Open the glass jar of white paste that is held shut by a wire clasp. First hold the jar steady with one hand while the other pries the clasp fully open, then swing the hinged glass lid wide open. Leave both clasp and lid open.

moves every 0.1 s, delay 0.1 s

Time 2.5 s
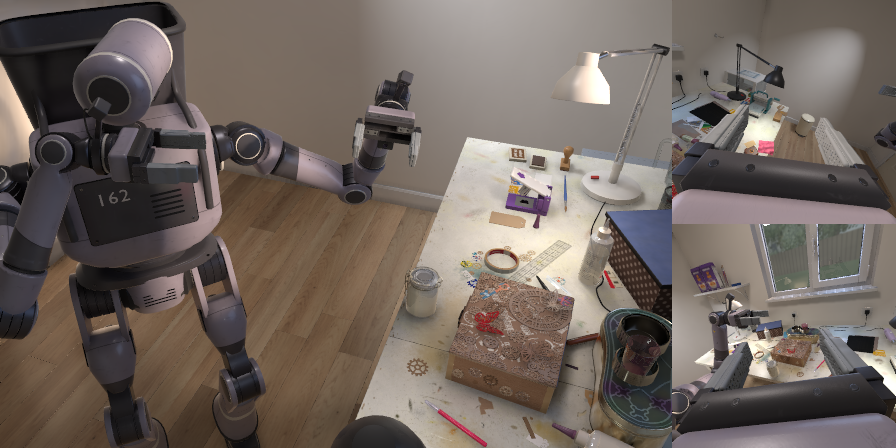C536 R449618456600508506506502400094e365673424 L524632483486509401401490513094e513694558

hold
L503506502503498502500
L507517505508494504500
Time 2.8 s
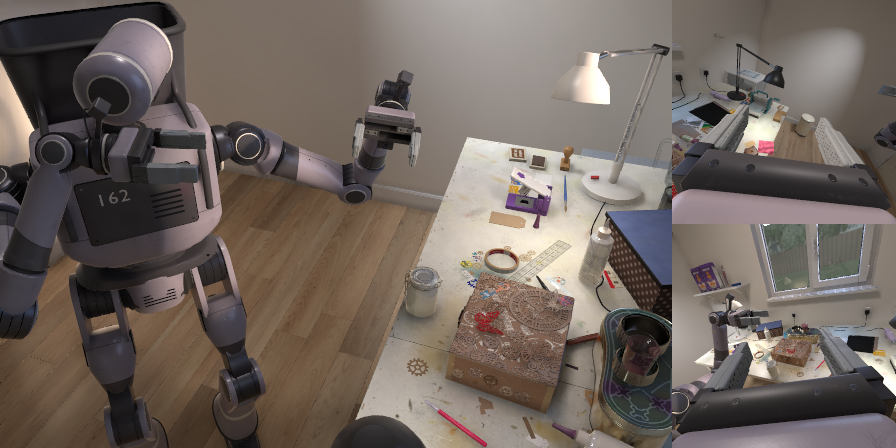C536 R449618456600508506506502400094e365673424 L524632483486509401401490513094e513694558

L510524507512491506500
L511528508514490507500
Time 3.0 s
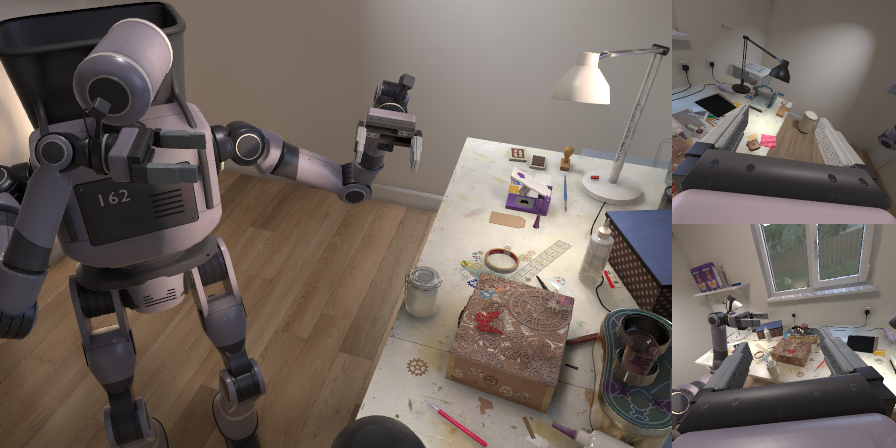C536 R449618456600508506506502400094e365673424 L525635484490514401401487509094e512694559

L511528508514491507500
L510528508514491507500
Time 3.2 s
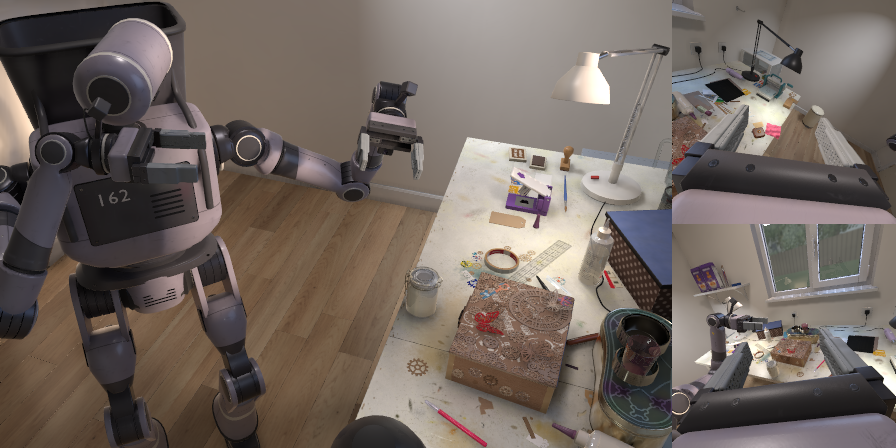C536 R449618456600508506506502400094e365673424 L528643486497526403402480497094e512694561

L510528509514490507500
L511529509515490507500
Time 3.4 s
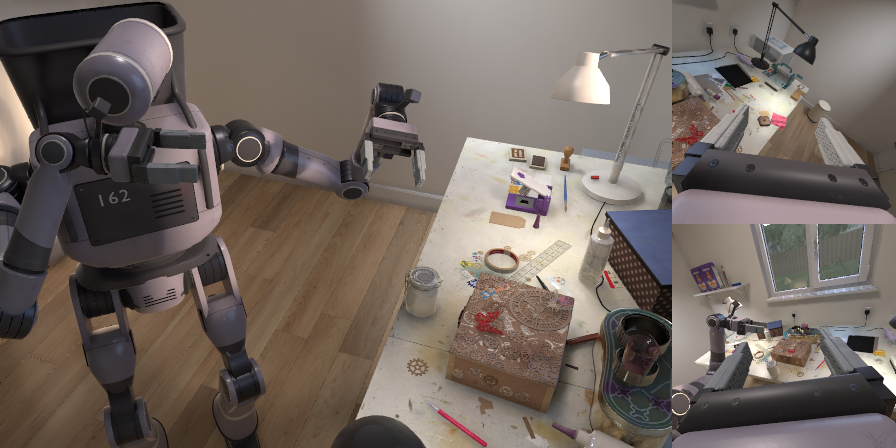C536 R449618456600508506506502400094e365673424 L530649487502535406404475489094e511694563

L511528509514490507500
L511528509514490507500
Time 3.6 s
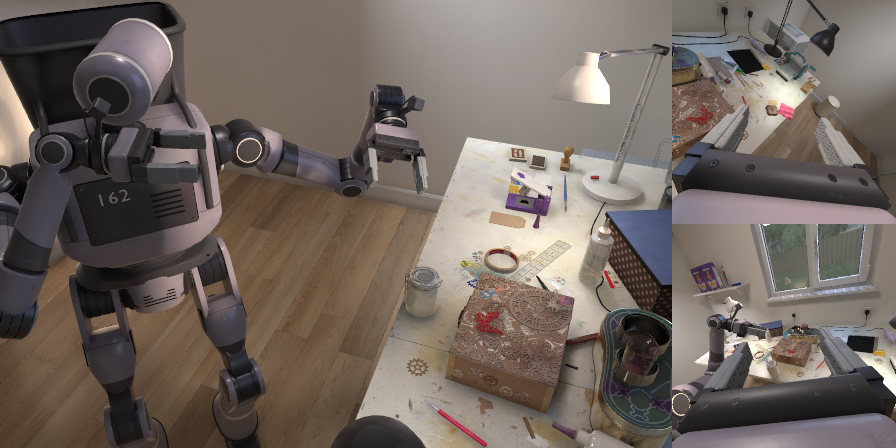C536 R449618456600508506506502400094e365673424 L532653489506543410406473481094e511694566

L510528510514490507500
L510528510514490507500
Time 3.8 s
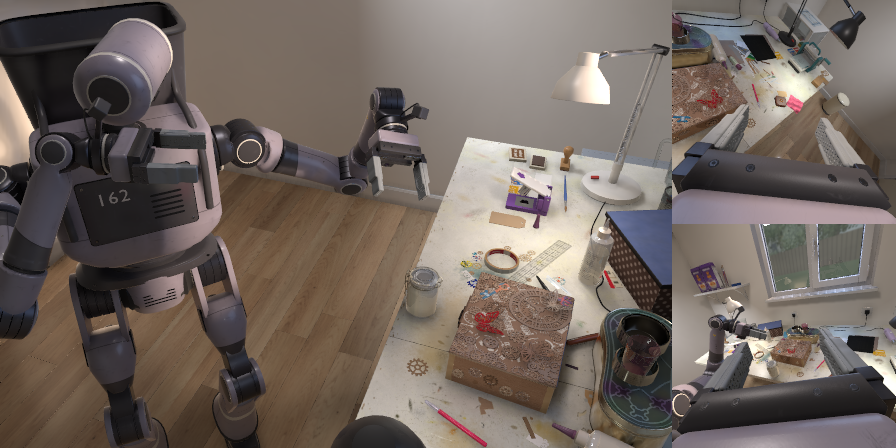C536 R449618456600508506506502400094e365673424 L534659491510552415409470471094e510694567

L510528510514490507500
L509528510514490507500
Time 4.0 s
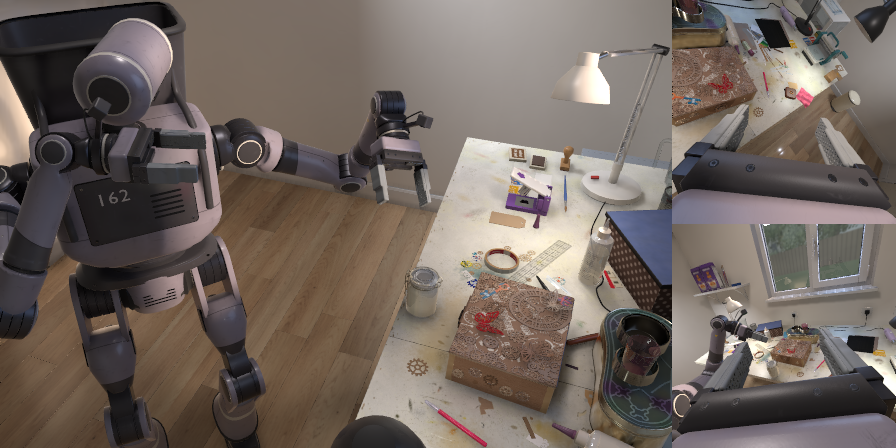C536 R449618456600508506506502400094e365673424 L536665493513561422413469462094e510693569

L509528511514490507500
L509527511514491507500e501487513
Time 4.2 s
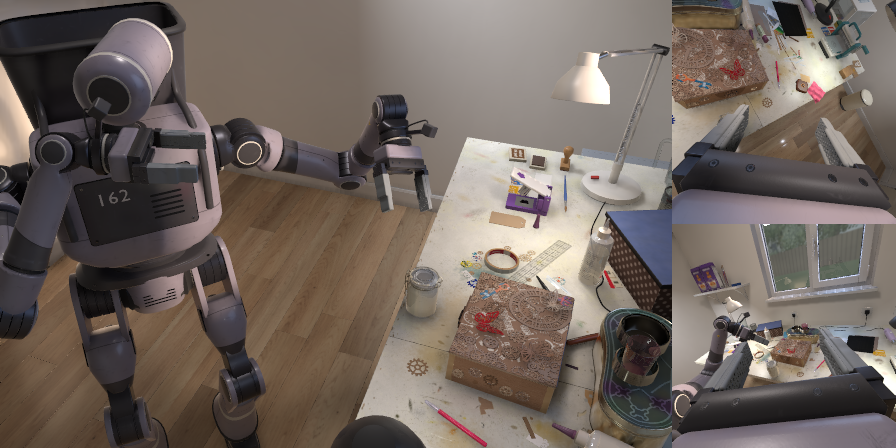C536 R449618456600508506506502400094e365673424 L539673496515571431419469450094e510692571

L510527510514491507500e502483514
L509527510514490507500
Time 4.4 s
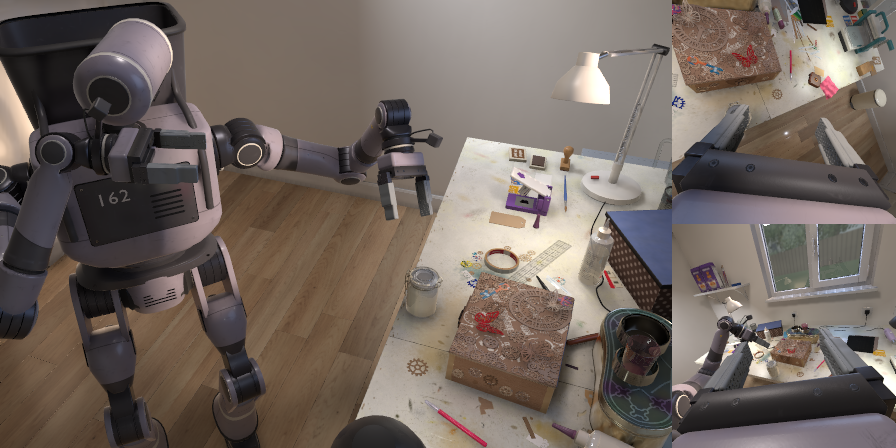C536 R449618456600508506506502400094e365673424 L541679498515579440424470442094e510690573

L509527510514490507500
L509527510514490507500
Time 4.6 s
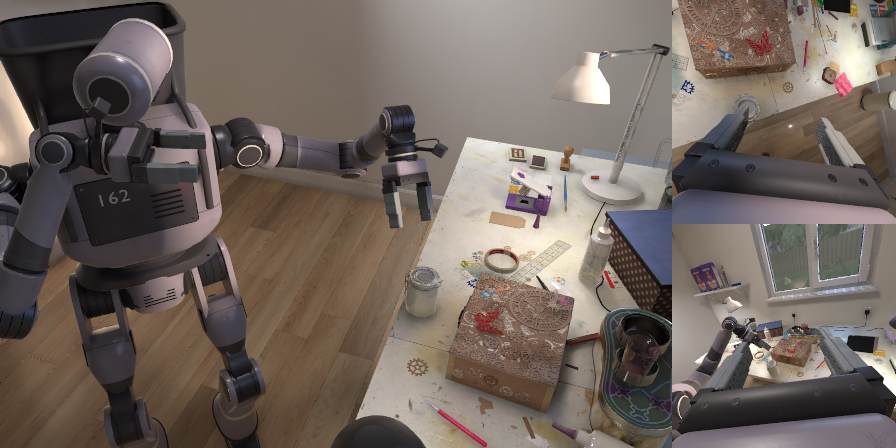C536 R449617456600508506506502400094e365673424 L542683500515584447429472435094e510687575

L508527509514490507500
L508528508514490507500
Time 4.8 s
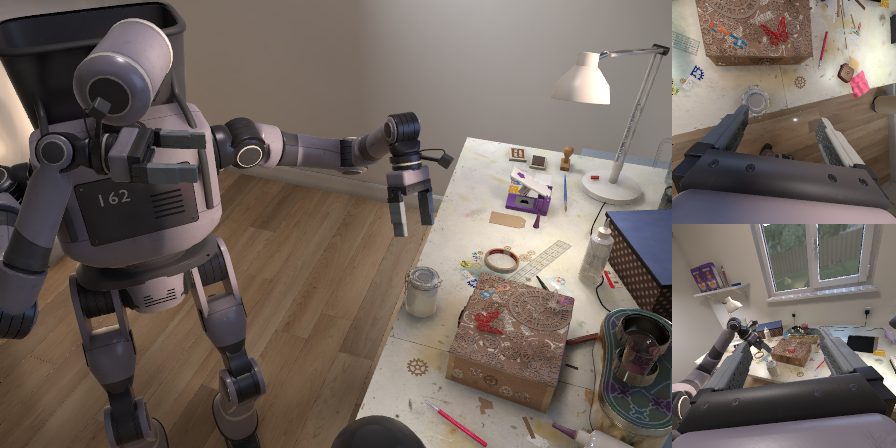C536 R449617456600508506506502400094e365673424 L544690503514591460437477426094e511685576

L508528507514490507500
L507528506514491507500
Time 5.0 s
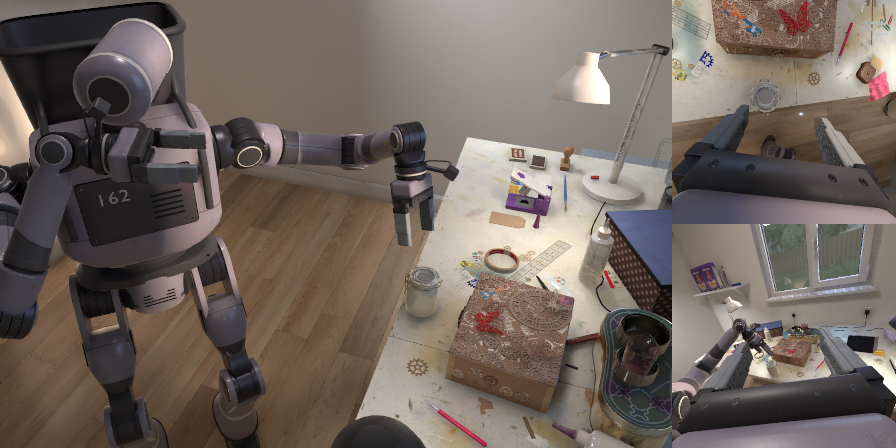C536 R449618456600508506506502400094e365673424 L546696504511595470444481419094e512682576

L506529504514491507500
L506530501514490507500
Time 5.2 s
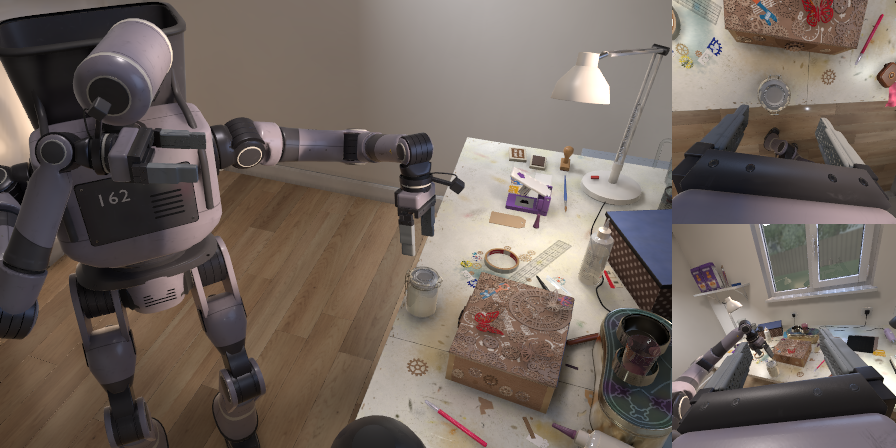C536 R449617456600508506506502400094e365673424 L548702505508598481450487414094e514678576

L506526500512491506500
L505520500509493504500
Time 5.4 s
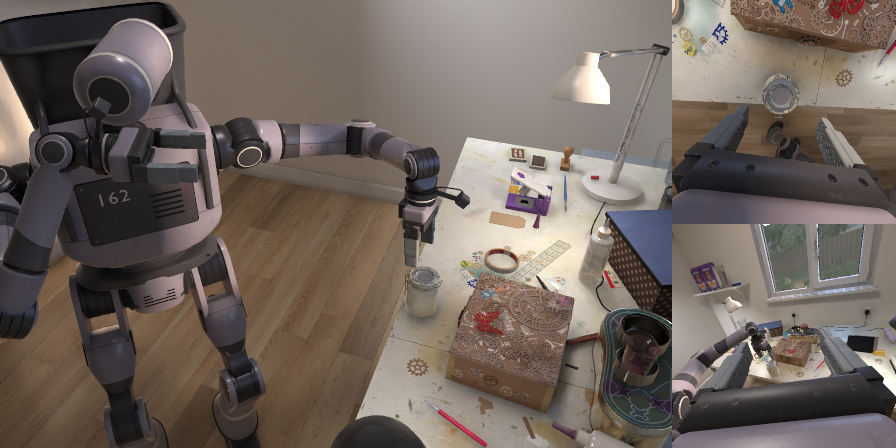C536 R449618456600508506506502400094e365673424 L549709506503600492457494410094e516671574

L503513500505496502500
L502507501503498501500
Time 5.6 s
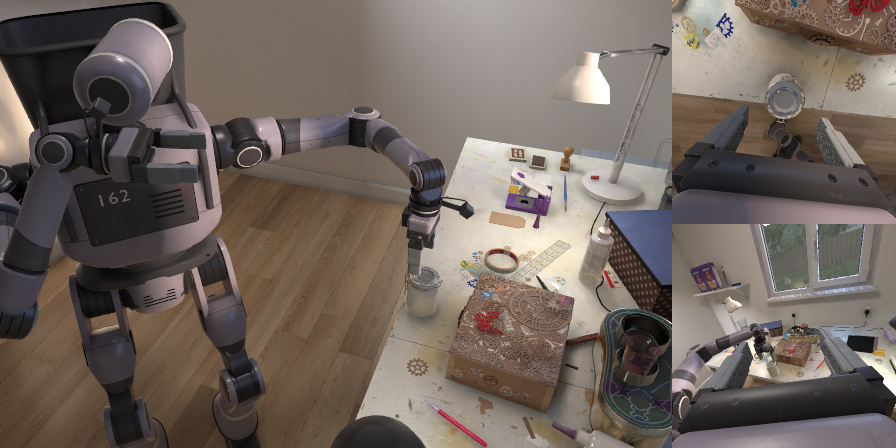C536 R449618456600508506506502400094e365673424 L550713506501600498462499408094e518662572

L501503500501499501500
hold
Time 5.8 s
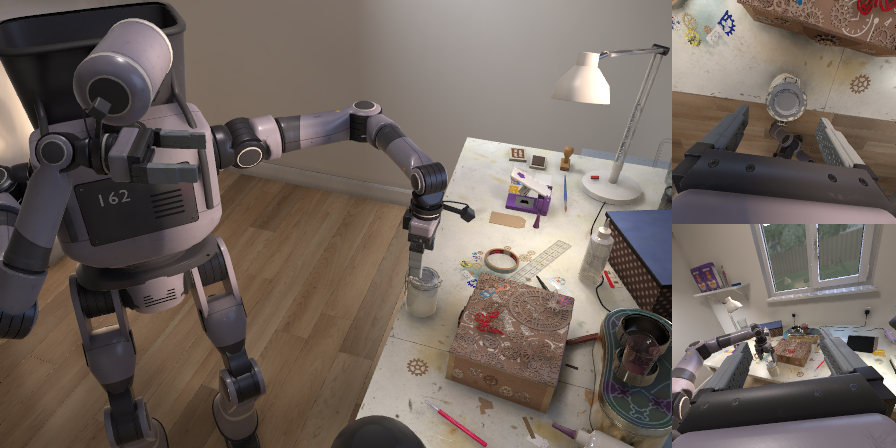C536 R449618456600508506506502400094e365673424 L550714506500600500463500407094e518658571

hold
L500502499
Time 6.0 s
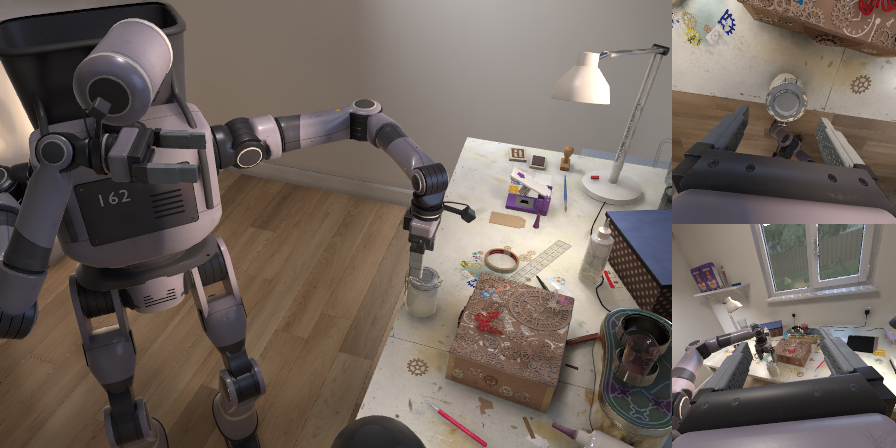C536 R449618456600508506506502400094e365673424 L550714506500600500463500407094e518657571

L503513498500501500500
L505525497
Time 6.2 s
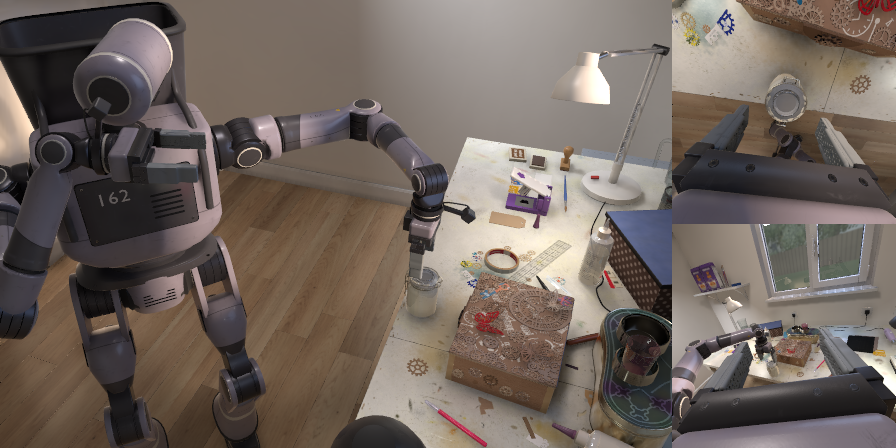C536 R449618456600508506506502400094e365673424 L550715506500600500463500407094e518657571

L505532497500501500500
L504534498500501500500
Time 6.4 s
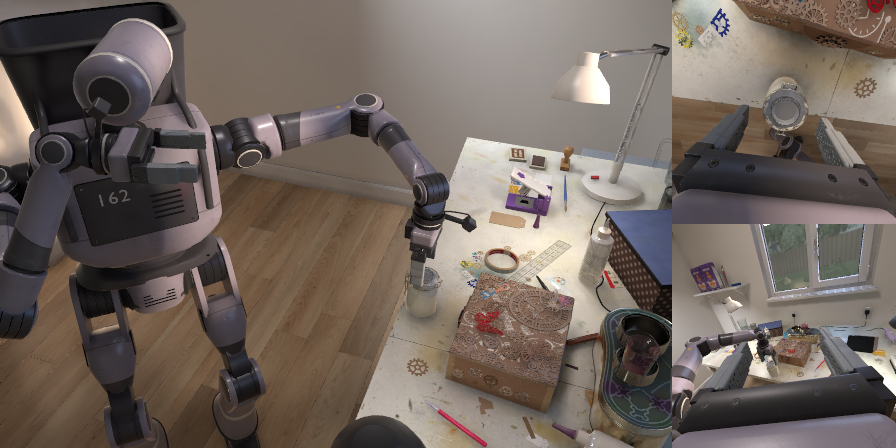C536 R449618456600508506506502400094e365673424 L551721505500600500462500407094e519653569

L502533499
L501529499
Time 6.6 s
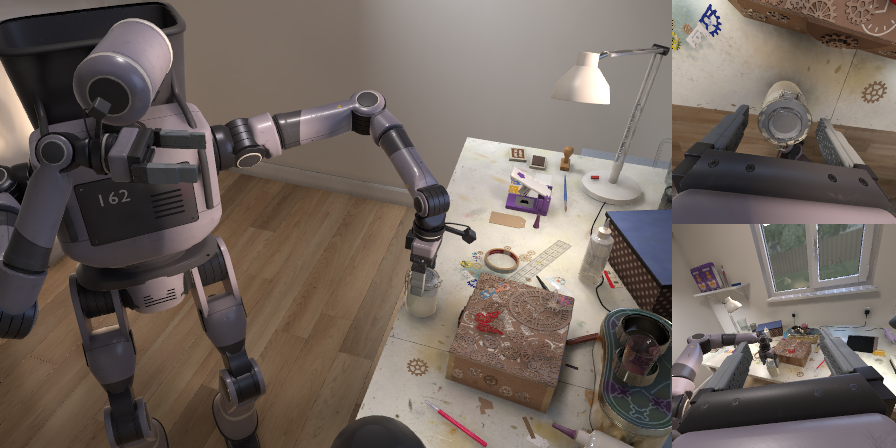C536 R449618456600508506506502400094e365673424 L552728505500600500461500408094e520649565

L500524499
L500519500
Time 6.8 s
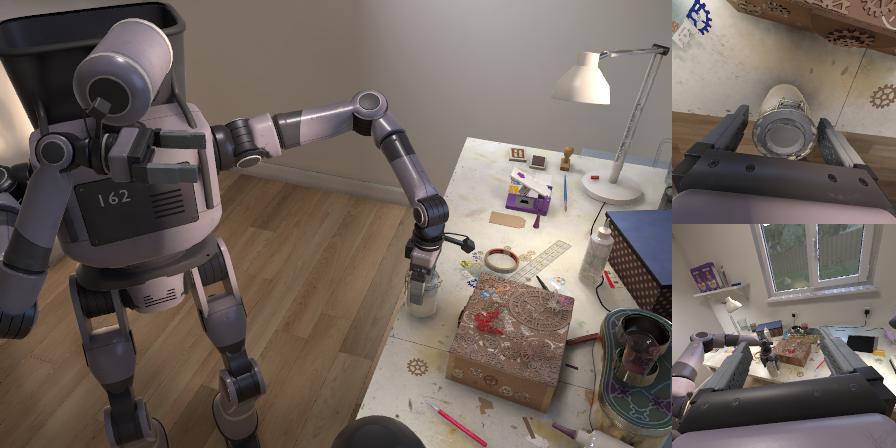C536 R449618456600508506506502400094e365673424 L552733505500600500461500408094e520648562

L500511500
hold
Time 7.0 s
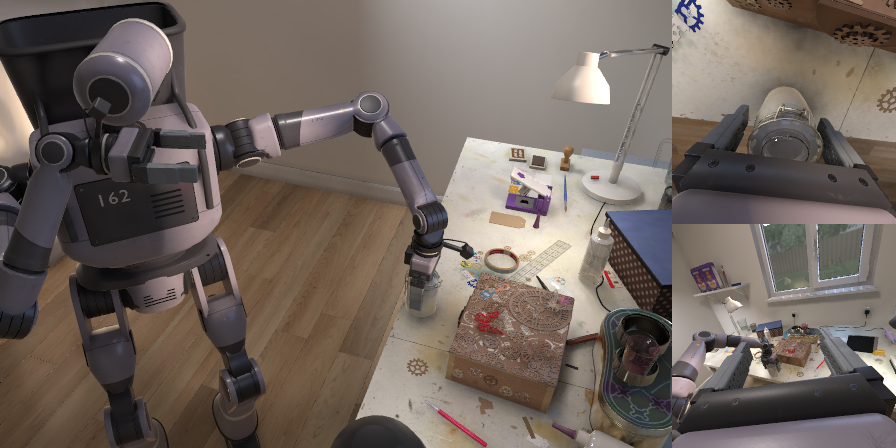C536 R449618456600508506506502400094e365673424 L552738505500600500462500408094e521648560

hold
hold
L500498500
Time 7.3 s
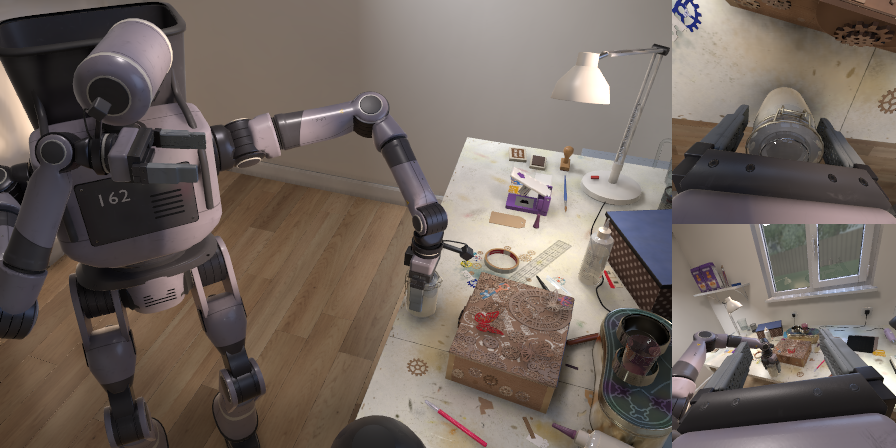C536 R449617456600508506506502400094e365673424 L552738505500600500462500408094e521648560

L500497500
L500497500
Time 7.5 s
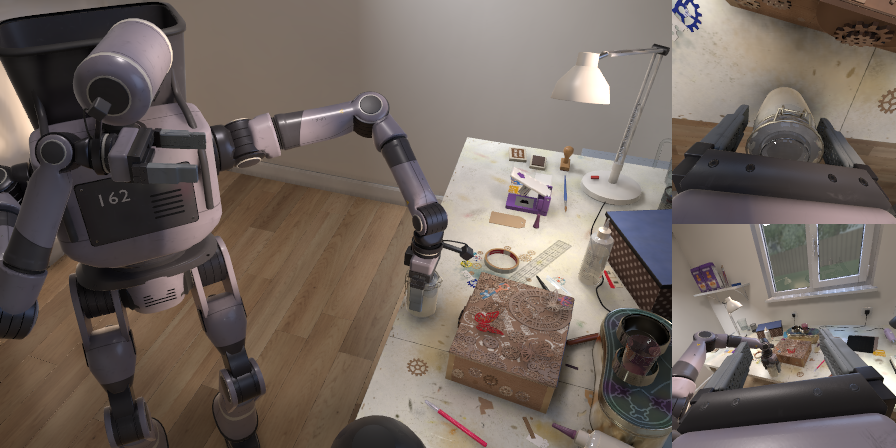C536 R449618456600508506506502400094e365673424 L552738505500600500462500408094e521648560

L500499500
hold
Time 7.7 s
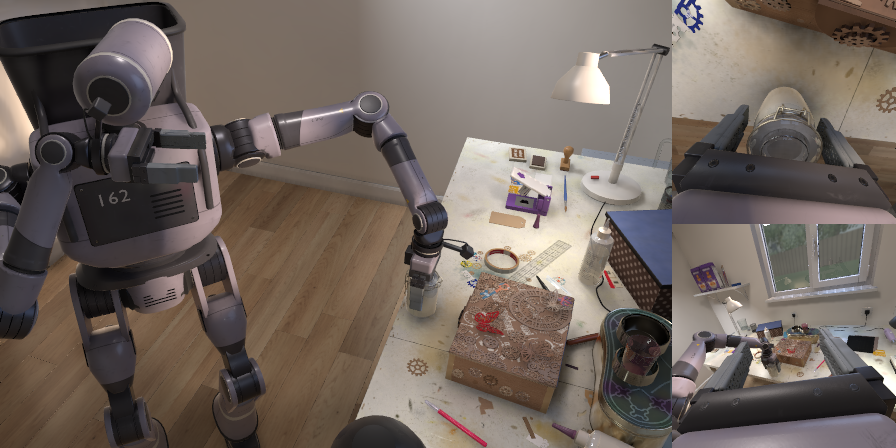C536 R449618456600508506506502400094e365673424 L552737505500600500461500408094e521648560

hold
L500500500500500500460
L500500500500500500460
L500500500500500500460
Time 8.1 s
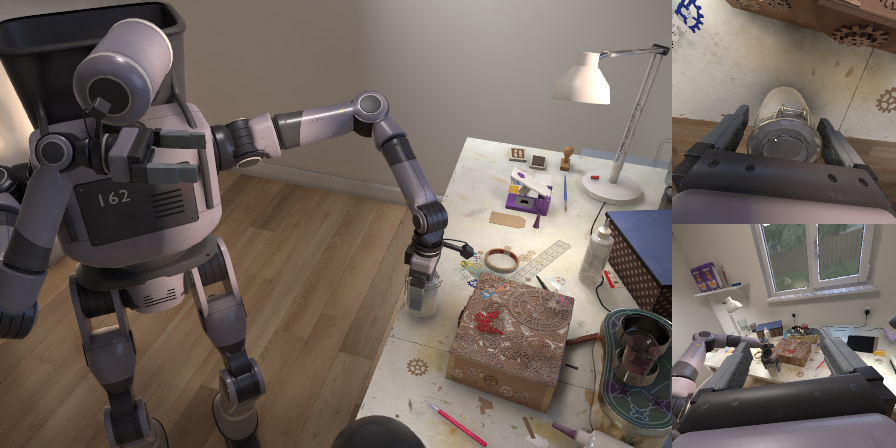C536 R449618456600508506506502400094e365673424 L552737505500600500462500408094e521648560

hold
hold
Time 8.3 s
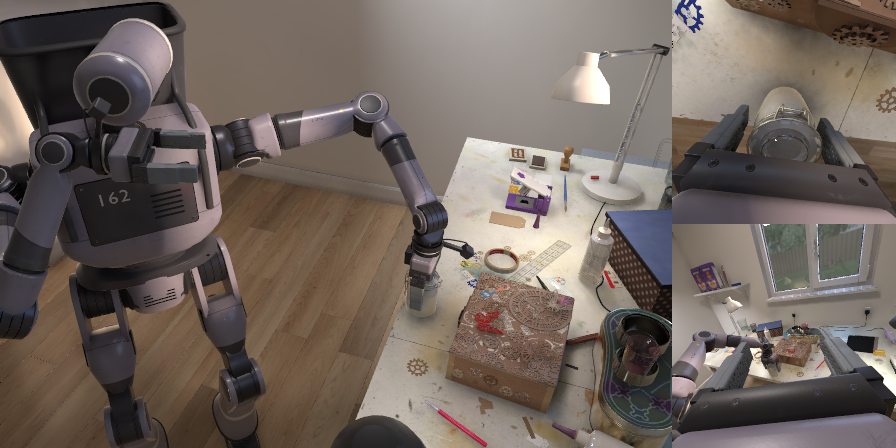C536 R449618456600508506506502400094e365673424 L552737505500600500462500408079e521648560

L500500500500500500460
L500500500500500500490
L500500500500500500490
L500500500500500500490
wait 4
R501519500500499500460 L500489500
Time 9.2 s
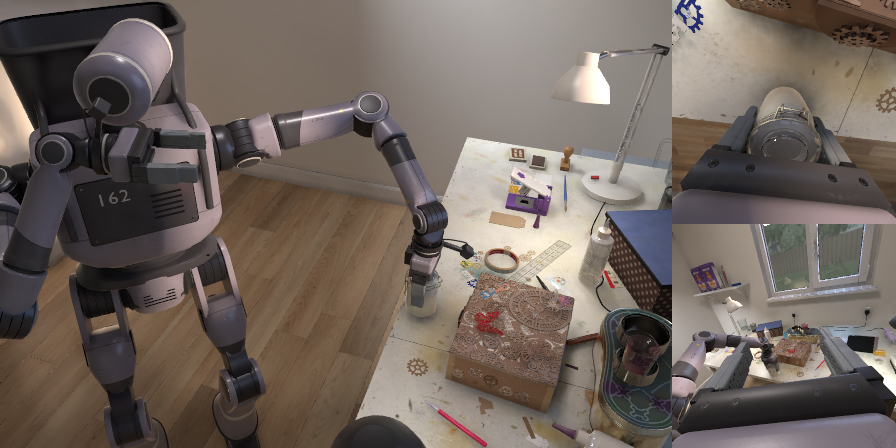C536 R449618456600508506506502400094e365673424 L552737505500600500462500408072e521648560

R502539499500499500460 L498477499
R502550499500499500460 L492471493499498500500
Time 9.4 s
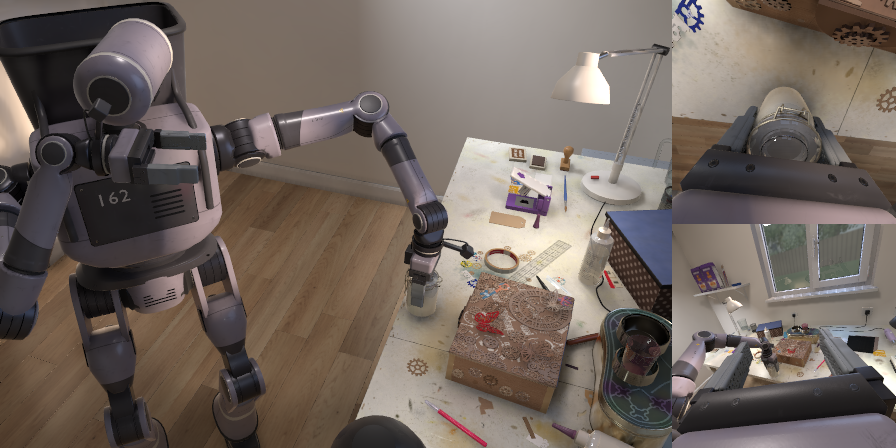C536 R449620456600508506506502400094e364675424 L552736505500600500462500408072e521648561

R501550499500499500500 L483473489500496500500
R502551499500498500500 L475480483500494500500e500494497
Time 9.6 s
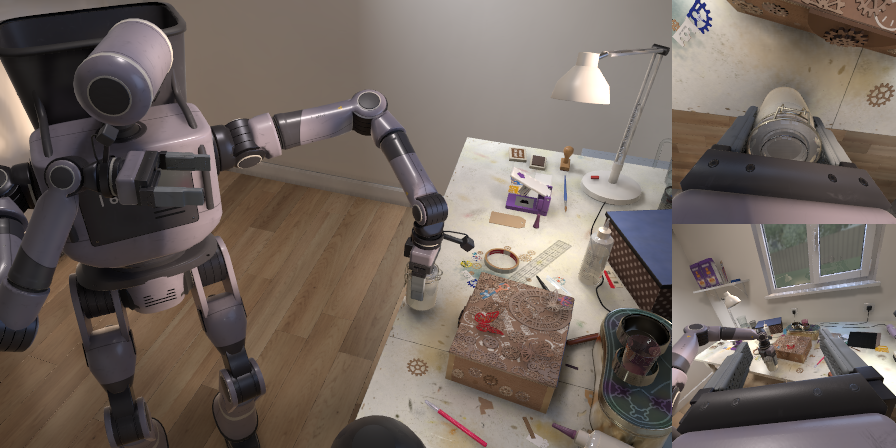C536 R450631455599508507507502400094e360684425 L551730504500600500462500407072e520648563

R502552499500498500466 L470487479500493500500
R502552499 L467491478500492500500
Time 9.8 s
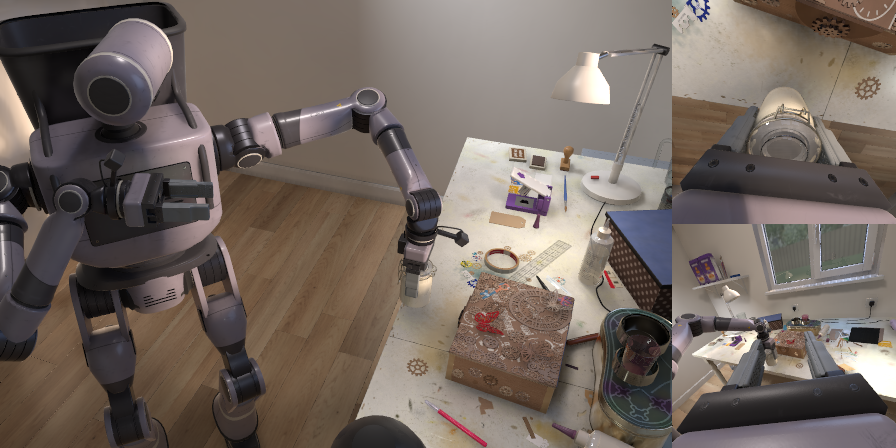C536 R450641455599508508508502400054e356693428 L546726501500600500466500406072e520647563

R503551499500499501500 L466492478500492500500
R503552499500498501500 L466491477500492500500
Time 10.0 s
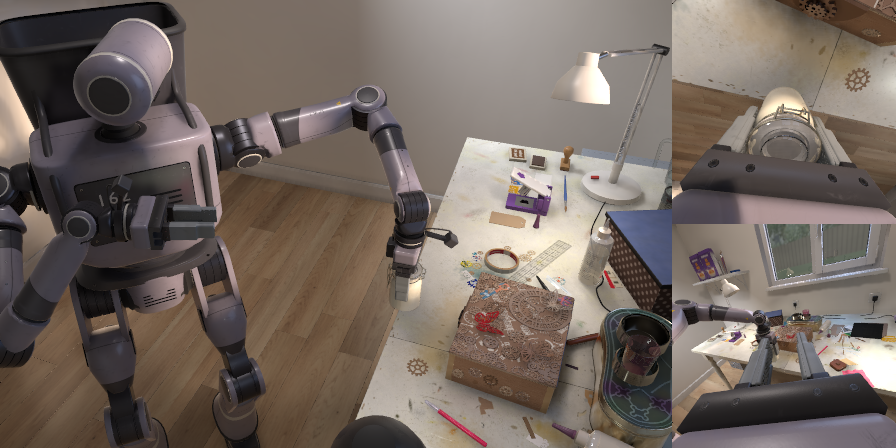C536 R451653455599508509509501400036e350702432 L539725496500600500472500404072e520643561

R502551499 L467492477500493500500
R502551499499499500500 L467492477499493500500
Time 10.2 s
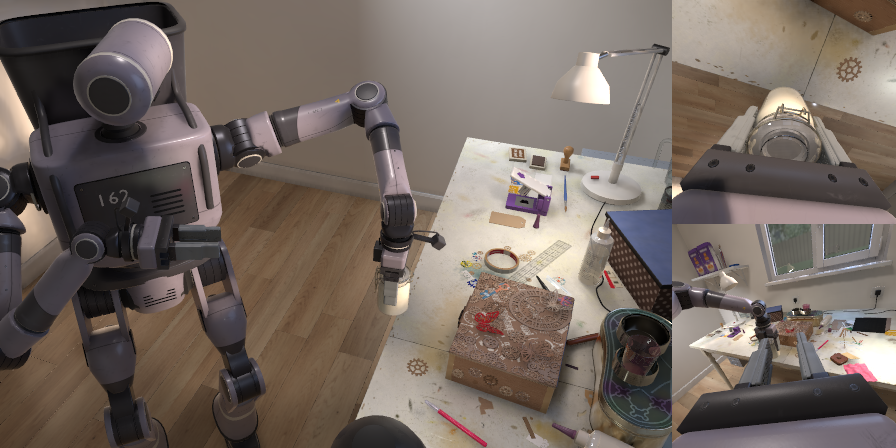C536 R451661455599508509509501400036e345708435 L534723492500600500476500403072e520639556

R503551499499499500500 L467492478499492501500
R503551498500498500500e476510511 L467491478500492501500
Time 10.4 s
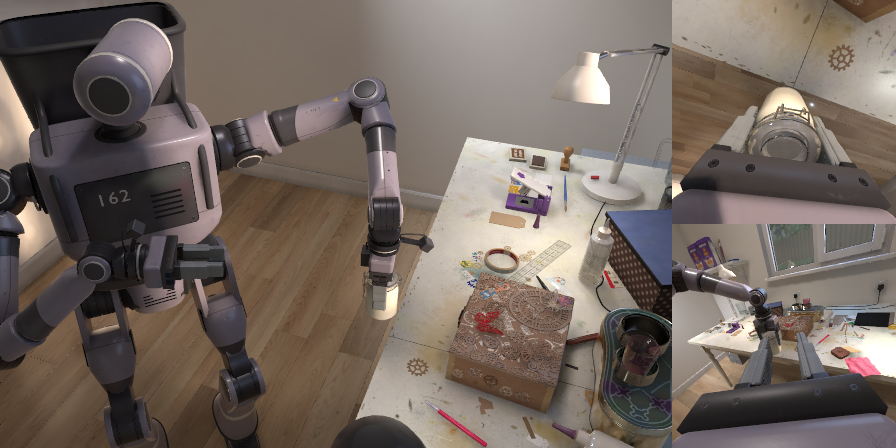C536 R452675455599508511511501401036e339713439 L525722486501600500483500401072e519635551

R502551498e478505507 L466491478500492500500e495486473
R502551498500499500500 L466491478500492500500e494488473
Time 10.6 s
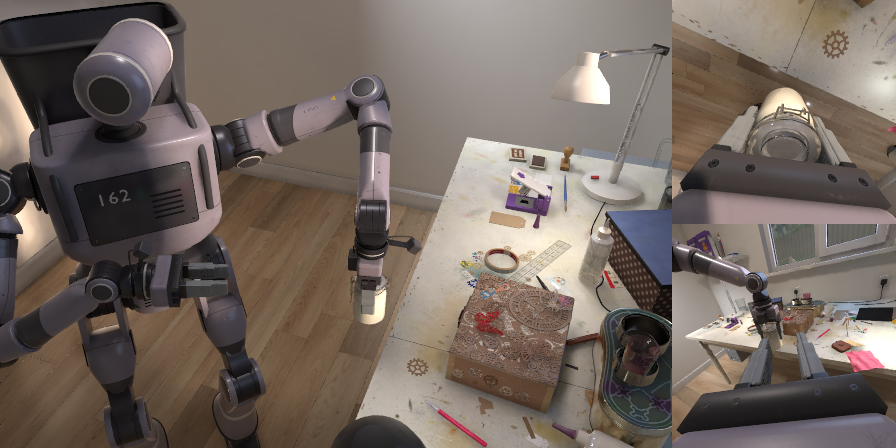C536 R453686455599508512512500401036e334715442 L518720481500600500489500401072e519632545

R504549499500499500500 L467492478500492500500
R509545499500499501500 L467492477499492500500
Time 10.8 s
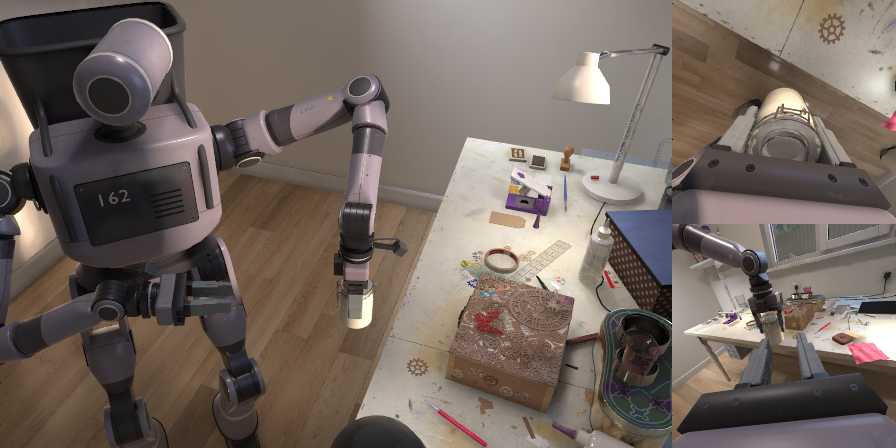C536 R453697454599508513513500401036e330716443 L511719477500600500495500400072e517629540

R514539500500498501500 L466492478499493500500
R521527503 L466491479500492501500
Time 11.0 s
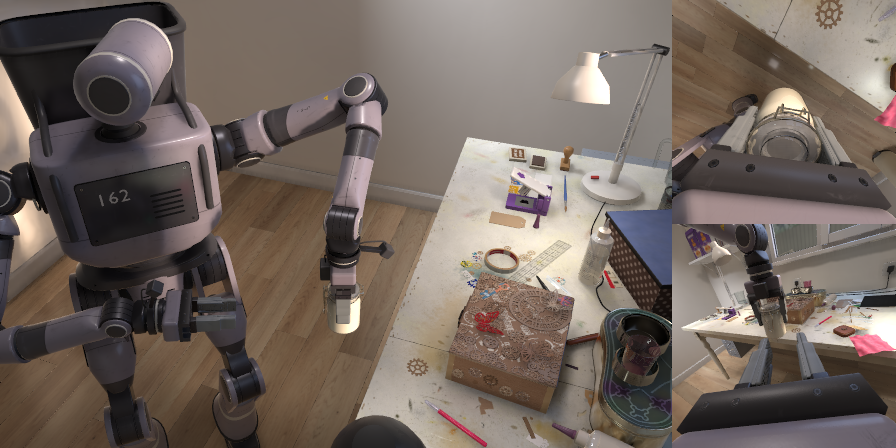C536 R455707454599509514514500401036e329716444 L504717472501600500501500400072e515626533

R526515504500499500500 L467491478500492501500e487492472
R525507504 L471492480500493500500e492500477
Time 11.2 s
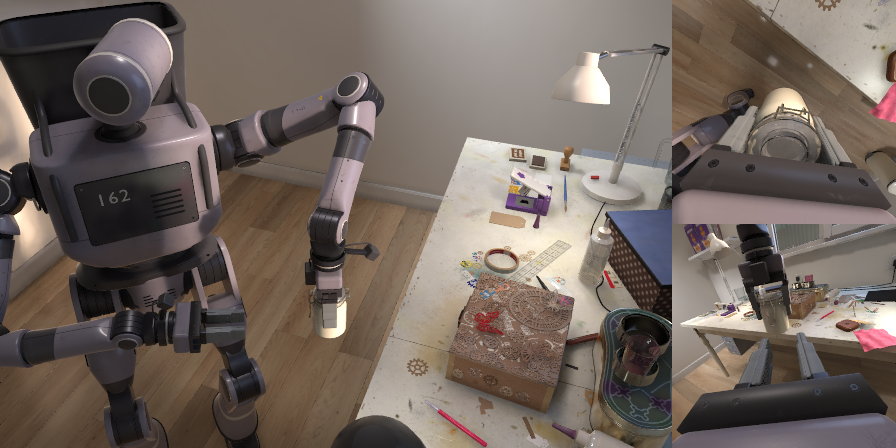C536 R459713455598509515515500401036e332715442 L497716467500600500507500400072e512623527

R521503503 L476493483500494500500e495502482
R514501502 L483495489
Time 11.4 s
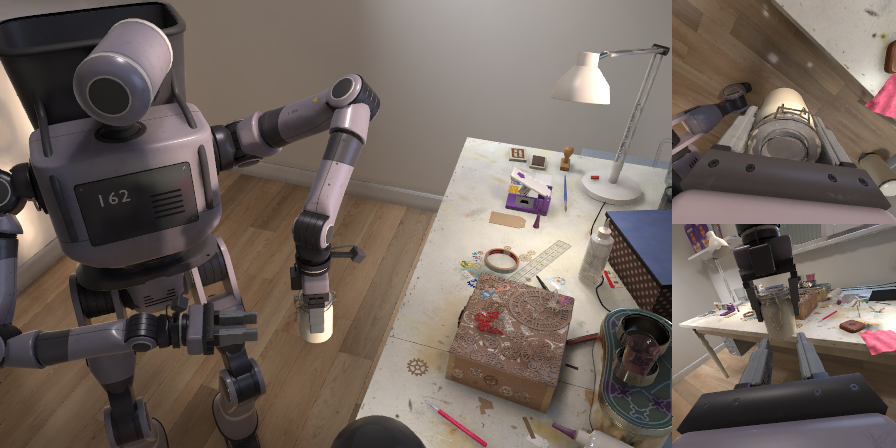C536 R463715456598508516516500401036e338715442 L492715464500600500511500401072e510623521

R508500501 L490497494499498500500
hold
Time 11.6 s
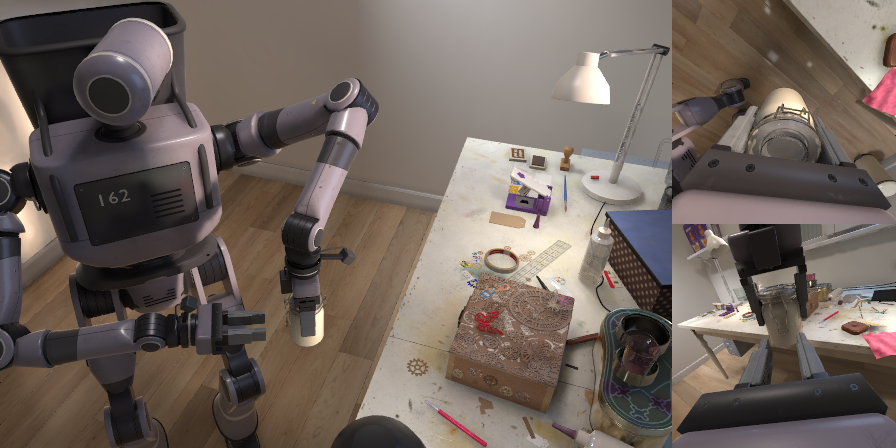C536 R468715456598509516516500401036e341715443 L487714460500600501515500401072e509623518

hold
L500498500
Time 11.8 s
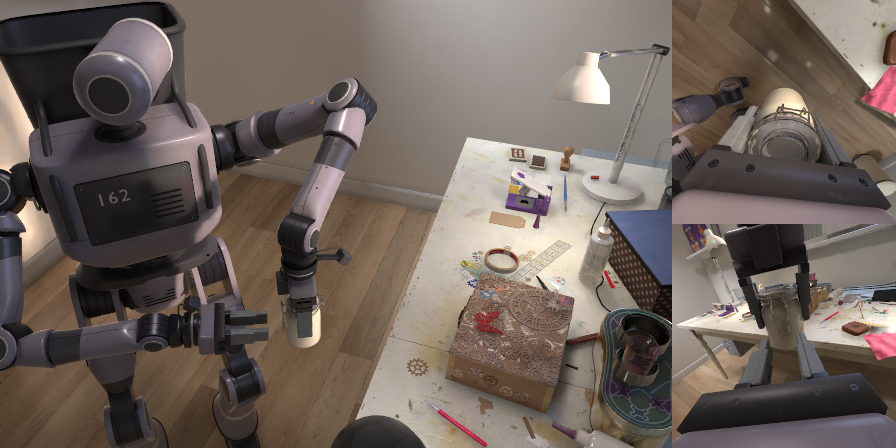C536 R469715456598509516516500401036e342715443 L486714459500600500516500401072e509623517

hold
R501500501
R507501501500499500500
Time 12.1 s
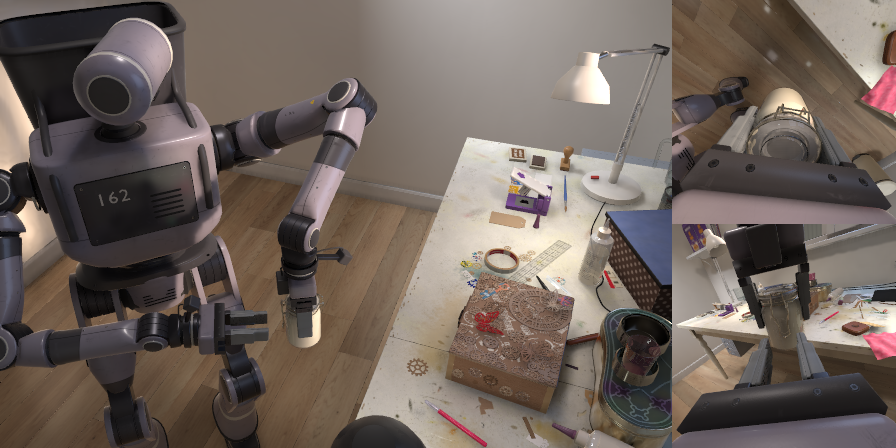C536 R469715456598509516516500401036e342715443 L486713459500600500516500401072e509623518

R514501502
R516500502
